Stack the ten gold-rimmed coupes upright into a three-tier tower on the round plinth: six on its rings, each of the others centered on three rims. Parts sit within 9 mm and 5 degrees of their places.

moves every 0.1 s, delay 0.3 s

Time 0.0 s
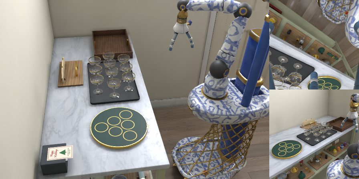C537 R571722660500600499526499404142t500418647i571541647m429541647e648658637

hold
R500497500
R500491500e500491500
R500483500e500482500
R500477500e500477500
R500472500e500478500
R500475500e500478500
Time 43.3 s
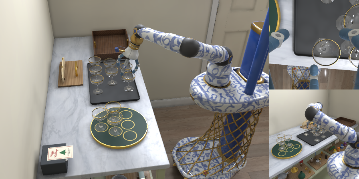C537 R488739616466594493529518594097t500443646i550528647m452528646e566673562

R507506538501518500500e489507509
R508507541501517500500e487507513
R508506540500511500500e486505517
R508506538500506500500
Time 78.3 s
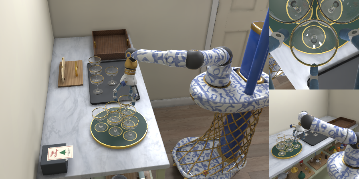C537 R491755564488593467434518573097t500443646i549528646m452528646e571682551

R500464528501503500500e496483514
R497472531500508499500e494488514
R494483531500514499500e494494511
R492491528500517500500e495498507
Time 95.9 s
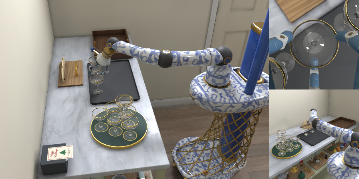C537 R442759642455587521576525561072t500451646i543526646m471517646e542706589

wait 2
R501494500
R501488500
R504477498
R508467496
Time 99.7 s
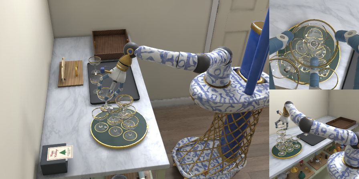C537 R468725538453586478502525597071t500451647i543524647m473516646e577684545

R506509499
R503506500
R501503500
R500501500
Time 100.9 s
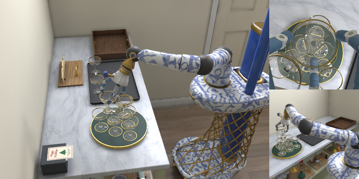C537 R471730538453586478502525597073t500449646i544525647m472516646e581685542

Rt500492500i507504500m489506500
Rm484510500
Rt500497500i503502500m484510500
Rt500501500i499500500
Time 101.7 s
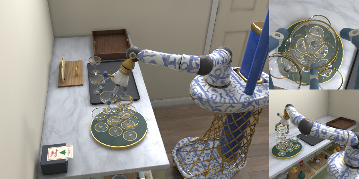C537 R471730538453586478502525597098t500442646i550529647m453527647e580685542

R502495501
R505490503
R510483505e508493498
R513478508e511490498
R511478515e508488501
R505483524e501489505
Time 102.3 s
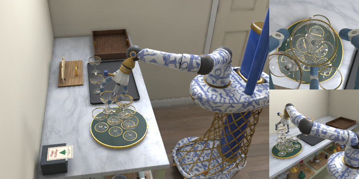C537 R472728538453586478501525597097t500443646i549528647m452528646e581684542

R496494535501502499500e491493509
R488503543501505498500e482498512
R483510548501508497500e475503515
R480514549501511496500e472508517
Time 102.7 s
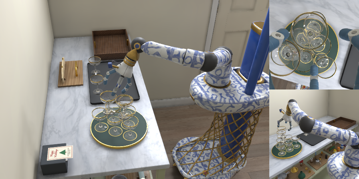C537 R476720544453586478501526597097t500443646i549528647m452528646e584680542

R479518547502512495500e470511519
R478518546502512495500e470512521
R479518547501513496500e470512523
R480519548501513496500e471513525
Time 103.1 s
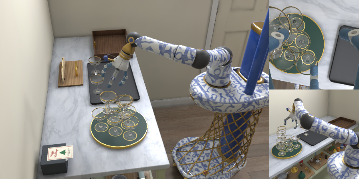C537 R470723564455588484513524596097t500443646i549528647m452528646e575680548

R481519547501513496500e472513527
R482519547501512496500e472514530
R483519547500511496500e474513533
R485519547500510496500e476513535
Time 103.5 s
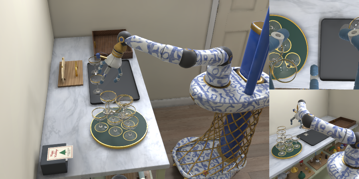C537 R460733586460592495534520592097t500443646i549528647m452528646e559687562

R487517543500507498500e481511531
R490514536e486508525
R493509526e491505518
R496506516
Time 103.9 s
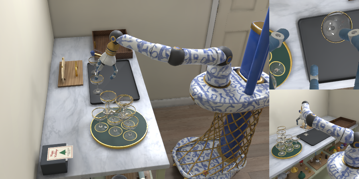C537 R454740603466594500548517586097t500443646i549528647m452528646e551691573

R498503507
hold
hold
hold
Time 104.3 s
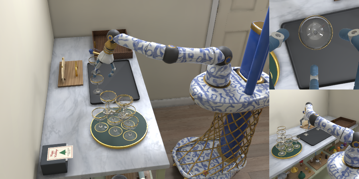C537 R451744615466594501550517585097t500443646i549528647m452528646e546694581

hold
R500502500
R499507500
R498515500
R496521500
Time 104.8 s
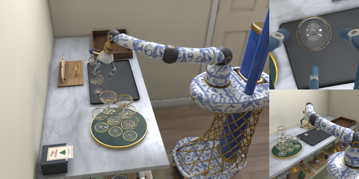C537 R451745616466594501550517585097t500443646i549528647m452528646e546694581

R495523500
R494522500
R495517500
R497510501
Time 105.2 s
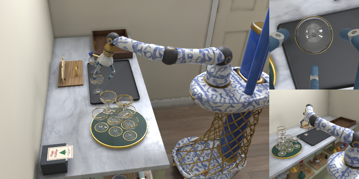C537 R450750616466594501550517585097t500443646i549528647m452528646e546696582

R499504501
hold
hold
hold
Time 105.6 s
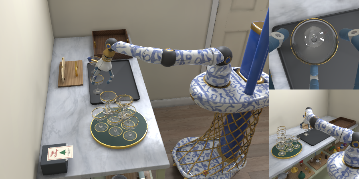C537 R448758616466594501550517585097t500443646i549528647m452528646e544700583

Rt500503500i498499500m503498500
Rt500509500i493496500m508496500
Rt500512500i490494500m511494500
Rt500510500i490494500m511494500
Rt500498500i501500500m510494500
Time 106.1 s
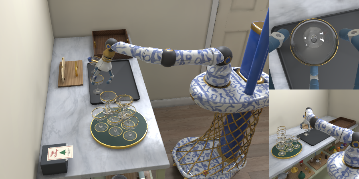C537 R448758616466594501550517585094t500445646i548528647m453527646e545700583

R500500500i501500500m510494500
Rm510494500
Rm510494500
Rt500503500i497497500m501499500
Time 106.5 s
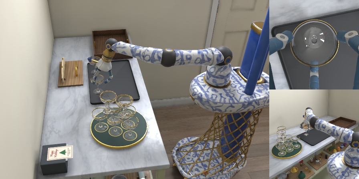C537 R448758616466594501550517585078t500450647i544526647m466520646e545700583

Rt500508500i491494499m504497498
Rt500512499i486492498m508495496
Ri487492498m510494496
hold
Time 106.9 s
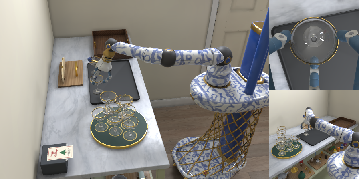C537 R448758616466594501550517585073t500449647i544526647m472516647e544700583

hold
R500494500
R500487500m509495497e500498501
R501475500
R502466499
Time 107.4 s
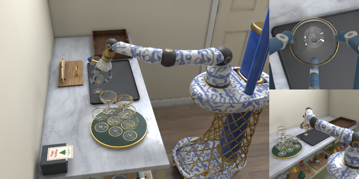C537 R448758616466594501550517585071t500451647i542526647m473515646e544700583

R505457497500497500500
R509455493500492500500
R511462489500487500500e507479496
R512469486500483500500e506484495
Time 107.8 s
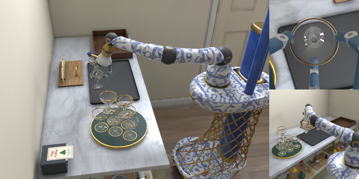C537 R448747615465594501550517585071t500451647i542526647m473516646e545697584

R513476483500482499500
R515480480500481499500
R516483478500481500500
R516486477499482500500
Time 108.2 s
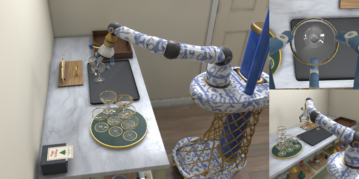C537 R453732610466594495532517593071t500451647i542526647m473516646e548688582

R516488476499482499500m509496497
R516490476500482499500
R517492475500481500500e509493488
R517492474500481500500e509495488
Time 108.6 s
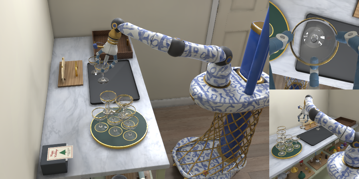C537 R460725601468594485505517598071t500451647i542526647m473516646e552681577

R517494474500482499500
R517495474500482499500
R517496474499482500500
R516497474499482500500
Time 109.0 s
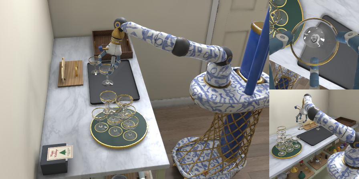C537 R467722590473594478479517596071t500451647i542526647m473516646e556678572

R517497473500481499500e508497490
R518497472500482499500e508498489
R521499467500485499500e514498483
R524500462500489500500
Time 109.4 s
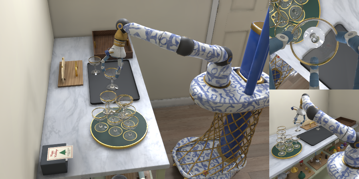C537 R474721578480594471454517587071t500451647i542526647m473516646e561674568

R524502462500494500500
R520506468
R513508479
R507508490
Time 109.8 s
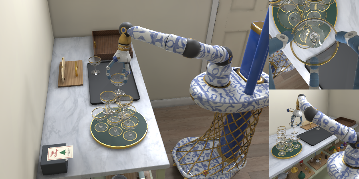C537 R483720564486594468438517577071t500451647i542526647m473516646e567673560

R503505497
R501502499
hold
hold
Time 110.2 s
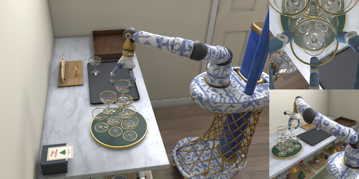C537 R488724556486594468438517576071t500451647i542526647m473516646e574673554

R499501498
R498504495e497506498
R497508493
R496511493i488491498m509497497
R498509496
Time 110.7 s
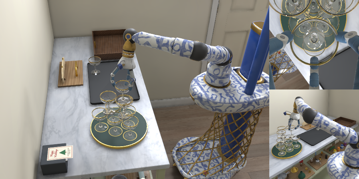C537 R488724555487594468438517576071t500451647i542526647m473516646e574673554

R499506499
R500503500
hold
hold
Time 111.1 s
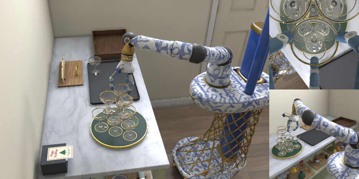C537 R486728553487594468438517576071t500451647i542526646m474516646e573676552

Rt500507499i491493499m506497498
Rt500502500i497498500m502499500
Rt500499500i501500500m499500500
Rt500499500i501501500m499501500
Rt500498500i501501500m499501500
Rt500498500i502501500m498501500
Rt500494500i505502500m494504500
R500500500t500492500i508503500m485508500
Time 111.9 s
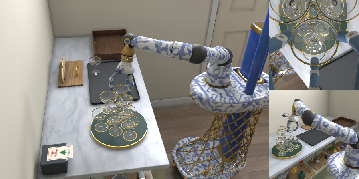C537 R486729553486594468438517576074t500449647i544527646m472517646e573676552

Rt500495500i505502500m482510500
Rt500499500i502500500m485508500
Rt500502500i499498500m492504500
hold
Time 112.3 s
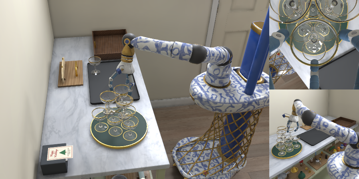C537 R486729553486594468438517576090t500442647i550530647m463522646e573676552

hold
hold
R501495502i499500500
R502488505
R503479509
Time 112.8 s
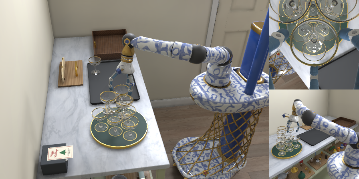C537 R486729553486594468438517576097t500443647i550528647m452528647e573676552

R504470513e500488508
R504462521e498485513
R502459529499502500500e495483518
R496465540498507500500e491484522
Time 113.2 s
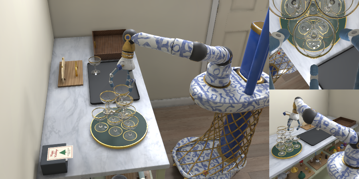C537 R487723555486594468438517576096t500444647i549528647m452528647e574673554

R490476546498512501500e488489522
R486488546497515502500e488494519
R484497543496518502500e488499516
R483504541497519502500e489502512
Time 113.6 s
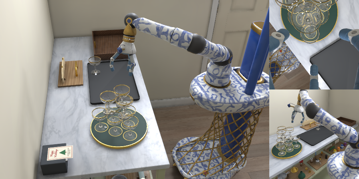C537 R486707572483593467445518581096t500444647i549528647m452528647e571666563

R482509540497519503500e489505510
R482512539497519504500e489507508
R482514537497519504500
R481515537498519504500
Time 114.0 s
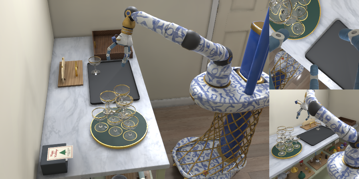C537 R480707587473591468464521591096t500444647i549528647m452528647e567666568

R481517536498519504500
R481517536498519504500e488513506
R482516537499519504500e488515506
R482517537499519505500e488514506
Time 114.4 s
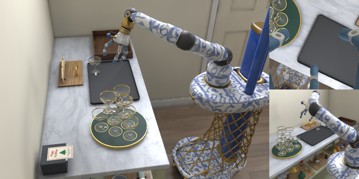C537 R472713604460588474489524596096t500444647i549528647m452528647e562669572

R482517536499519505500e489514506
R482517536500520505500e488515507
R483518536500520505500e489516507
R483517536500519505500e489516508
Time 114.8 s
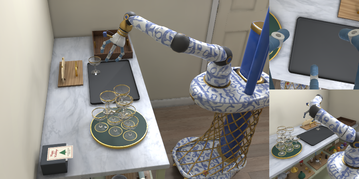C537 R464720619450585484514527595096t500444647i549528647m452528647e556674576

R483517538500519505500e488518510
R483517537501519505500e489519509
R483517537501519505500e489521510
R482518541502518505500e487521517
